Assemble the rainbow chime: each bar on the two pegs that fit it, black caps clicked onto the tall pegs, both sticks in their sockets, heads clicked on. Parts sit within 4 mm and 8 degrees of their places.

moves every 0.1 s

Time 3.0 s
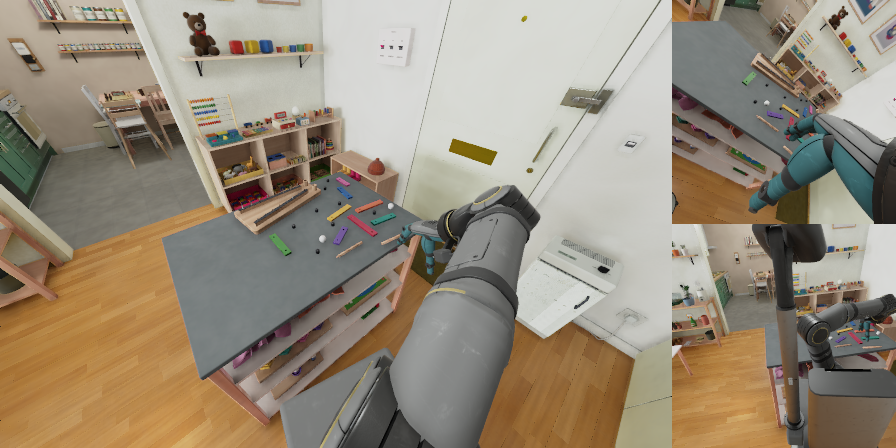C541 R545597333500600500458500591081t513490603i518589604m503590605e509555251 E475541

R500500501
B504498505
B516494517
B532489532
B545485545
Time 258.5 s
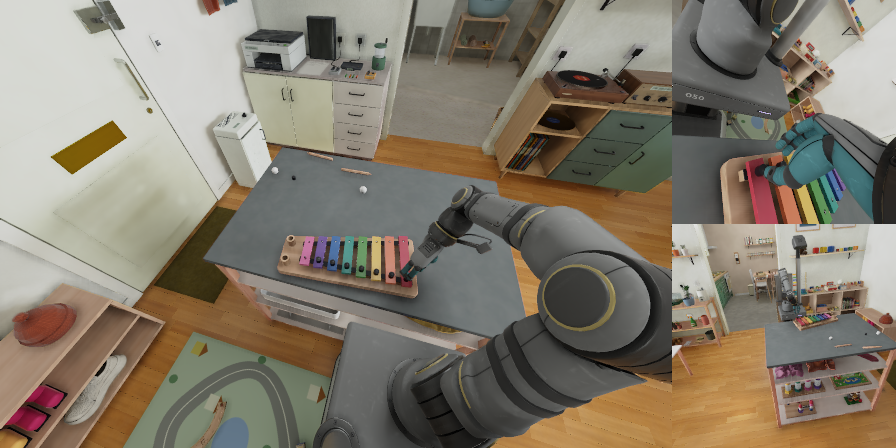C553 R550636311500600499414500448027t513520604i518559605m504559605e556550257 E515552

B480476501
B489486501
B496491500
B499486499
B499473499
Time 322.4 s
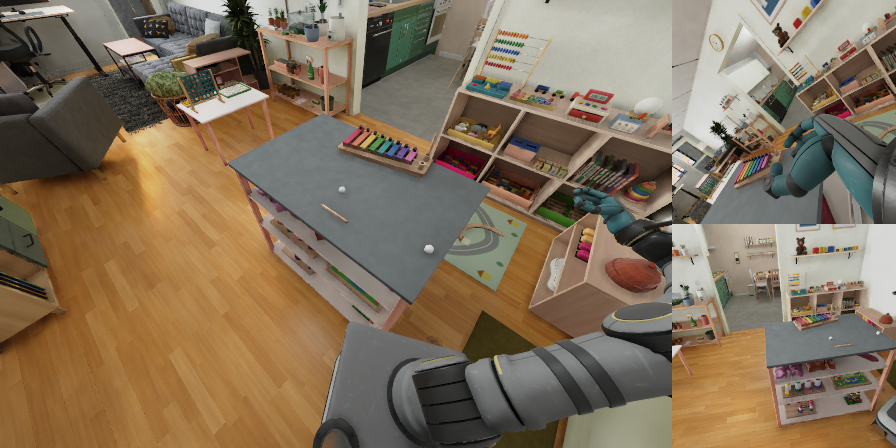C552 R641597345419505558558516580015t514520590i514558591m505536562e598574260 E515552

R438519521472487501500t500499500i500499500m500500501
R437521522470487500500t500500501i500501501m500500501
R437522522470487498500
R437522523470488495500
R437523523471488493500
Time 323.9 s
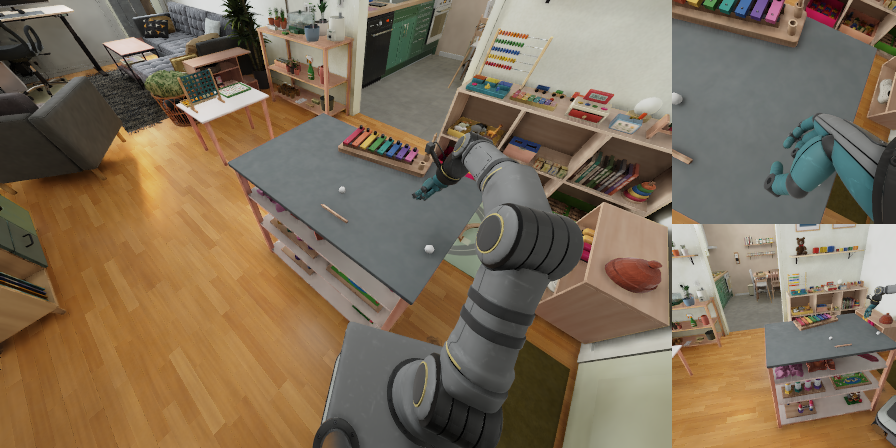C552 R559628372435574482558564550013t514521591i514558592m505536562e560563289 E515552

R434522521498492476500
R433522520501492477500
R433523519504492478500
R433524519506492479500
R433524519509493480500
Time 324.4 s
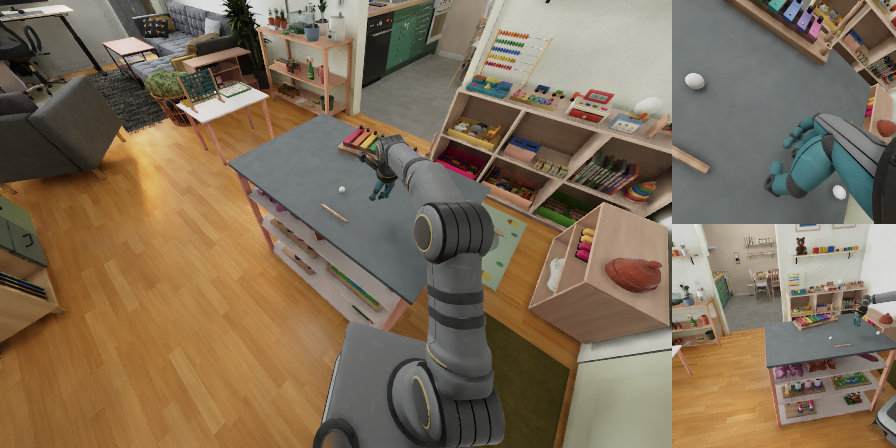C552 R532639381466591476570541558013t514521591i514558592m505536562e541570298 E515552

R434524518511493481500
R435524518513493483500
R436525517514492484500
R443526515514493487500
R452527512512494490500
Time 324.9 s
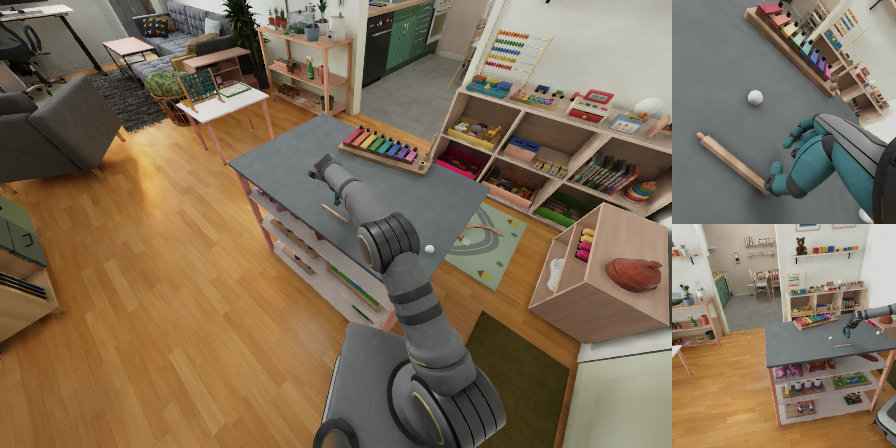C552 R505650389493599491570511570013t514521591i514558592m505536562e521584301 E515552

R469525508509496493500
R483521505506497496500
R494513502
R499506501
R501501500501500500500
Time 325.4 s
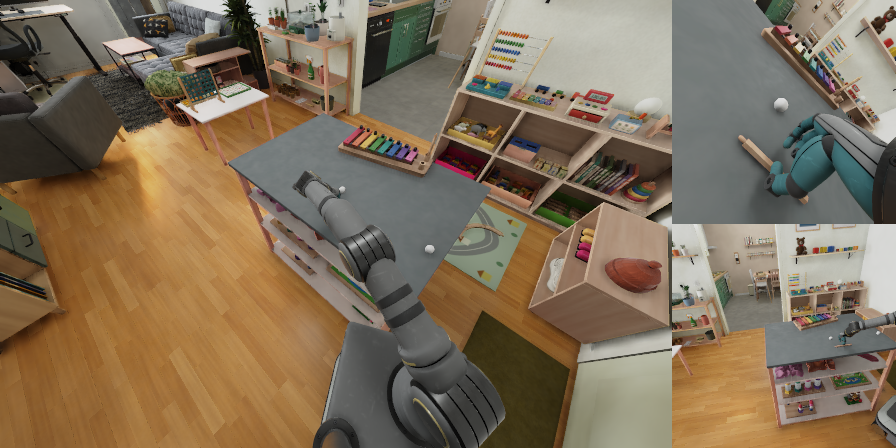C552 R496658392500600500567500574013t514521591i514558592m505536562e515592302 E515552

R501500500
hold
R501501499
R501506498
R501512498
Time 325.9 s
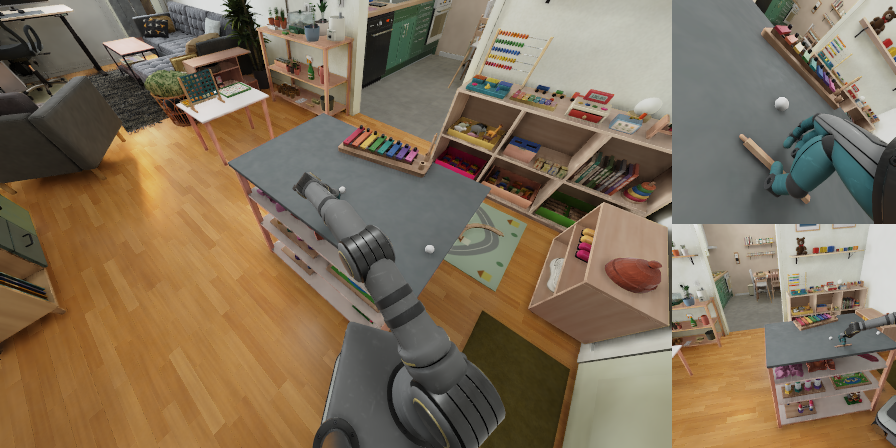C552 R496659391500600500568500574013t514521591i514558592m505536562e514592302 E515552

R501516498
R501516499
R501514500
R501511500
R501507500
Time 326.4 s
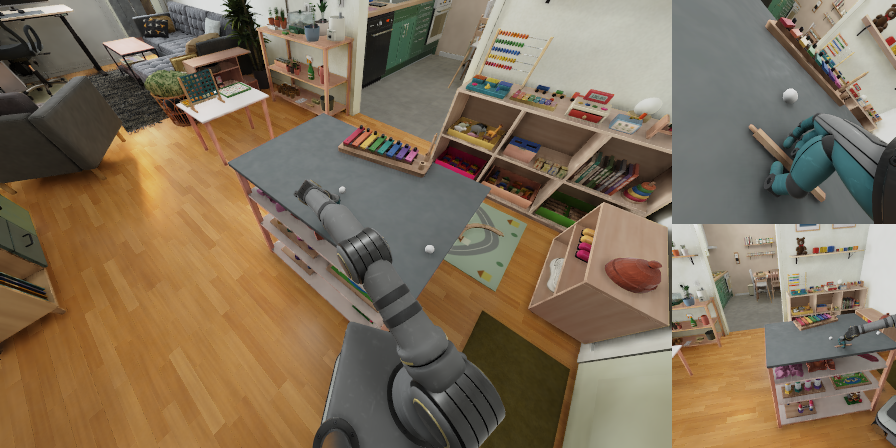C552 R497666391500600500568500574013t514521591i514558592m505536562e514595302 E515552

hold
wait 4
R502499501
R503499501i499501500
hold
hold
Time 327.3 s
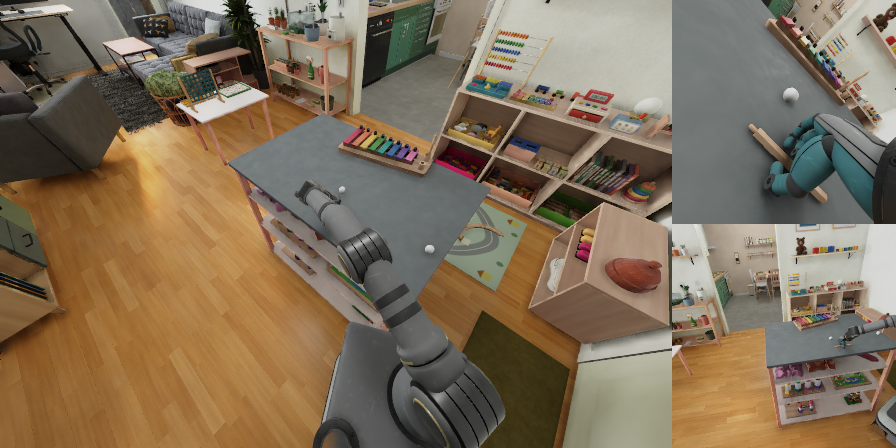C552 R497666391500600500568500574014t514521591i514558592m505536562e514595302 E515552

hold
Rt500504500i500497500
Rt500505500i500495500
hold
Ri500495500
Ri500495500
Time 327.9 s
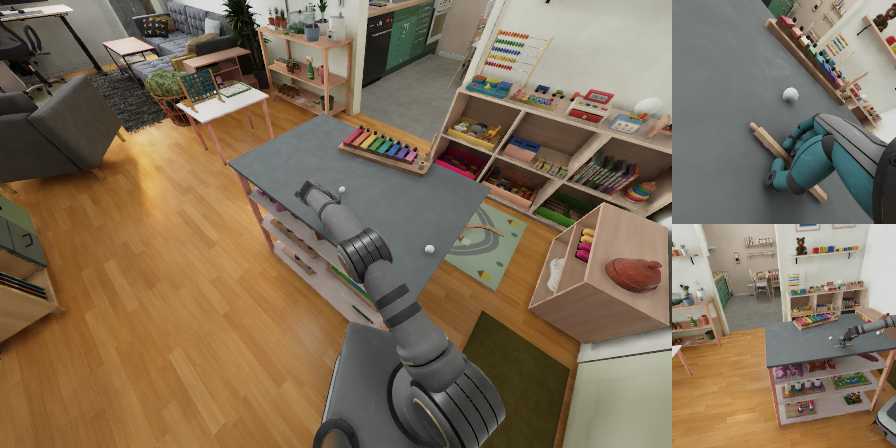C552 R497666391500600500568500574007t514526591i515554592m505536562e514595302 E515552

Rt500501500i501495500
Rt500502500i501495500
Rt500503500i500499500
Rt500500499i500498499
Rt501503497i501495497m500500498
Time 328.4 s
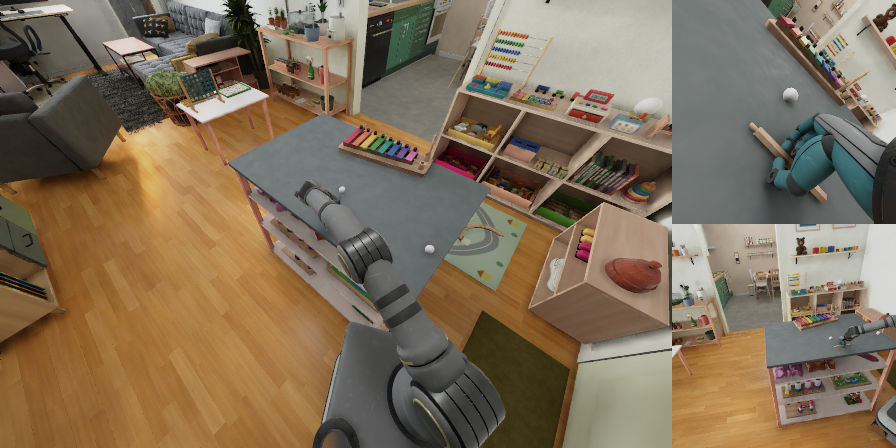C552 R497666391500600500568500574004t514527591i515549592m505536562e514595302 E515552

Rt501506496i502492495m500500497
hold
R501498500t501508497i501493497m500500497
R501493500
R503486499500500502500m500500497
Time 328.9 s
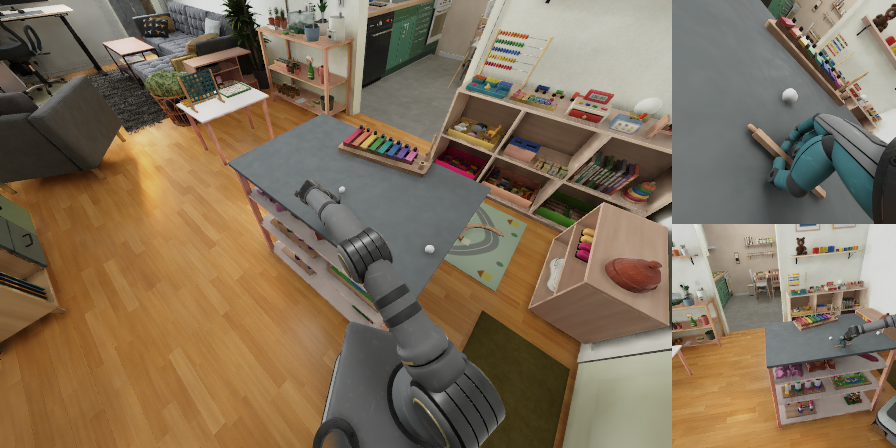C552 R497665391500600500568500574002t515527590i516547591m505536558e514595302 E515552

R510478498500501506500
R520472496501502512500
R538469493503504518500m500500497
R553469489505507524500
R565472485509511527500
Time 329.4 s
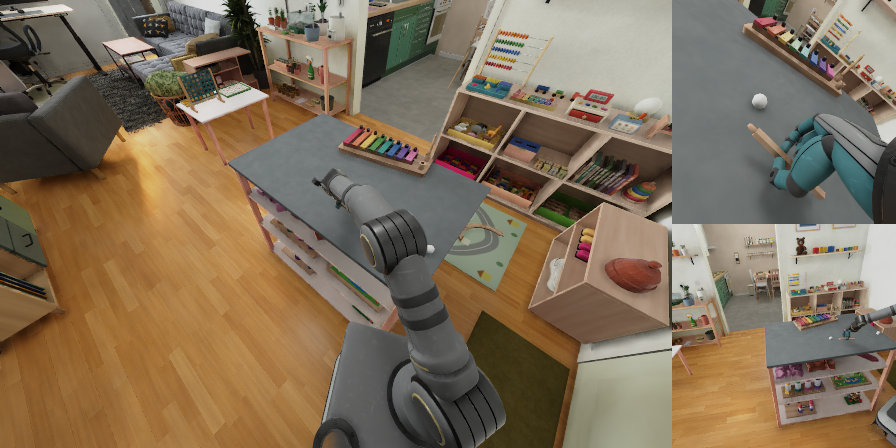C552 R510653389477597505570513570002t515527590i516547591m505536554e523577298 E515552

R568476483512513529500
R568479481516515528500m500501499
R567481481518517527500
R566481482521519524500
R564482482523520521500
